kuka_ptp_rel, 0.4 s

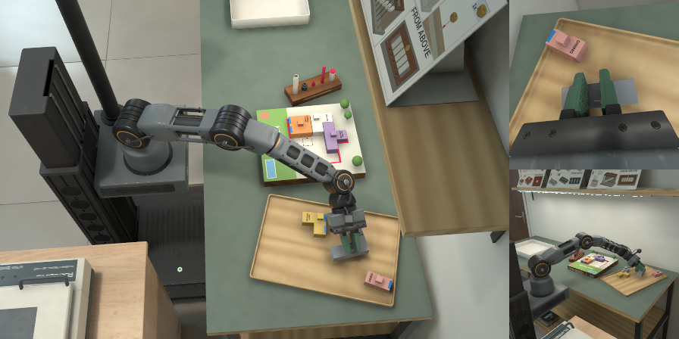R joints 21 65 55 -69 49 -77, 654 -369 71, 14 -81 -56, -98 -17 0, 17. Torso joints 454. Base. Camera 378 -943 1485, 1 51 -86, 100 -6 -2

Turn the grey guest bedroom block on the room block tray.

PTP_REL {A1 0.02, A2 1.72, A3 -0.73, A4 -0.78, A5 -0.35, A6 1.19}
GRIP(0.0)
